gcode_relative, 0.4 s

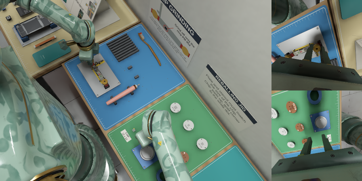R 348 -189 118, 1 0 -100, -100 0 -1, 34. L 332 240 50, 0 1 -100, 59 81 0, 24. Base. Camera 189 -283 990, 23 29 -93, 84 -55 3

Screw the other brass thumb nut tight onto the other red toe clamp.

T2 G91 G1 X0.0 Y0.0 Z0.0 A-0.3 B0.1 C-31.4 S0.0
